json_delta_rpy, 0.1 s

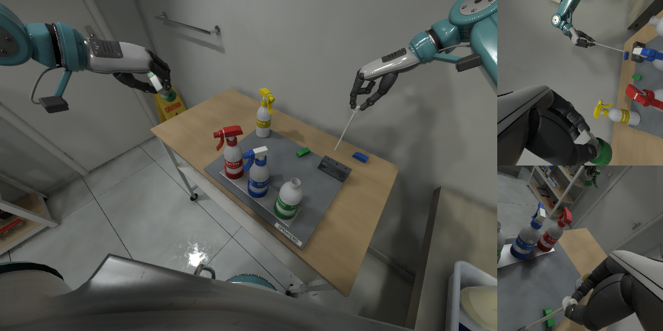R 601 -204 1140, 0 0 -100, 18 98 0, 0, tips 15 36 124, 16 58 125, 7 44 64. L 473 300 1203, 59 1 -81, -41 87 -28, 13, tips 14 -29 124, 20 -59 124, 3 -55 126. Base. Camera 128 15 1397, 61 12 -78, 20 -98 0

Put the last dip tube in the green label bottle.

{"right": {"position": {"x": -16.4, "y": 11.2, "z": 6.9}, "rotation": {"roll": 0.0, "pitch": 0.0, "yaw": 2.1}}, "left": {"grip": 0.00}}
